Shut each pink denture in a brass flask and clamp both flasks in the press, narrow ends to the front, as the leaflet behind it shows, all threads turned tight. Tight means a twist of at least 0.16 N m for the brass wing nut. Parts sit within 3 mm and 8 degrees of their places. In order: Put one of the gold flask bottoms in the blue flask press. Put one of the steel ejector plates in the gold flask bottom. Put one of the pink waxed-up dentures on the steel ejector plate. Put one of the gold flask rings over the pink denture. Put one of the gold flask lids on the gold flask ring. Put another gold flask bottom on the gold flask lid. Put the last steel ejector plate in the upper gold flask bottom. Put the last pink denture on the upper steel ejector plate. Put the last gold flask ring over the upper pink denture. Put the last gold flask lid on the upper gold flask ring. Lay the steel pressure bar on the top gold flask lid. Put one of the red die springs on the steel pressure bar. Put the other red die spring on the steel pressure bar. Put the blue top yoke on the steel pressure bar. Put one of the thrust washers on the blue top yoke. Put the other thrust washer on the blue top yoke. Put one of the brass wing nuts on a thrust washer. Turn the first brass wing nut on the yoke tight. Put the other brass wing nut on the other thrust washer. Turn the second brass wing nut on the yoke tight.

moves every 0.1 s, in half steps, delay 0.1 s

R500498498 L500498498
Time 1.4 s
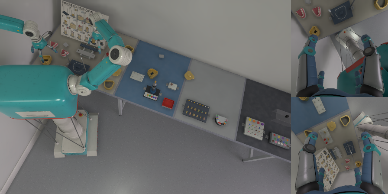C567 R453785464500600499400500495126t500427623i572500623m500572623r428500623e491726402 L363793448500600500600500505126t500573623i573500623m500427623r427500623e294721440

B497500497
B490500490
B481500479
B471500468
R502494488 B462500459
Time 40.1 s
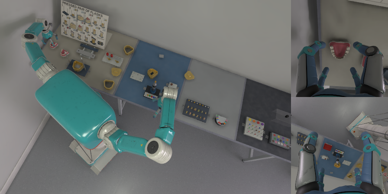C567 R554785353500600499425500566126t500427623i572500623m500572623r428500623e537726283 L332875530500600499584500555089t500551623i552500623m500449623r448500623e337794464

L498550502500478500500
L500546500
L500534498
L500520498
L500510498
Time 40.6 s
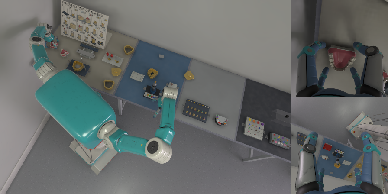C567 R554785353500600499425500566126t500427623i572500623m500572623r428500623e537726283 L332887531500600499576500565089t500551623i552500623m500449623r448500623e344804466

hold
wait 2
Lt500492500i492500500m500509500r509500500
Lt500489500i488500500m500512500r512500500
Lt500490500i488500500m500512500r512500500
Lt500491500i488500500m500512500r512500500
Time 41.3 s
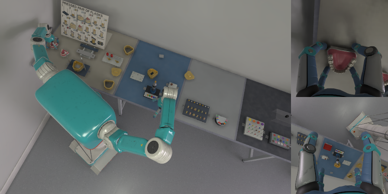C567 R554785353500600499425500566126t500427623i572500623m500572623r428500623e537726283 L332888531500600499576500565077t500545623i546500623m500455623r454500623e346805466

Lt500495500i499500500m500504500r505500500
Lt500498499i494500499m500504499r506500499
Lt500494498i485500497m500510497r514500497
Lt500489497i477500494m500518495r521500494
Li479500495
L500496500r521500495
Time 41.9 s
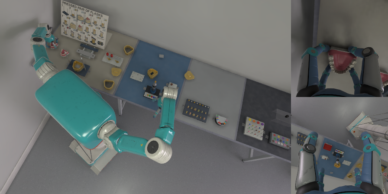C567 R554785353500600499425500566126t500427623i572500623m500572623r428500623e537726283 L332888531500600499576500565059t500537622i540500623m500464622r460500623e346805466

L500492500
L500482500
L498464500
L500444498
L506418492
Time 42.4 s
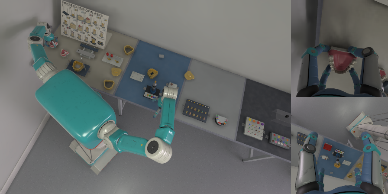C567 R554785353500600499425500566126t500427623i572500623m500572623r428500623e537726283 L332883531500600499576500565059t500537622i540500623m500464622r460500623e343802466

L516392486
L528382474500502498500
L544382460
L558392448498502500500
L568400441498504500500
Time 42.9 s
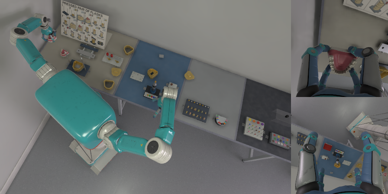C567 R554785353500600499425500566126t500427623i572500623m500572623r428500623e537726283 L340855524500600500576500564059t500537622i540500623m500464622r460500623e329776460

L577414435
L583424429500504498500
L587430425500506498500
L587434425e510434470
L589436425498504500500e508450472
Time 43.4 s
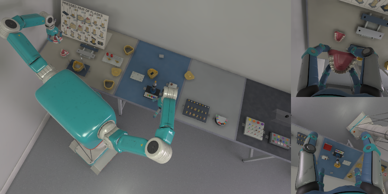C567 R554785353500600499425500566126t500427623i572500623m500572623r428500623e537726283 L361834505500600500579500561059t500537622i540500623m500464622r460500623e330748451

L589440423498504500500
L589460421
L589486421498502498500
L579528431498502498500
L558572448
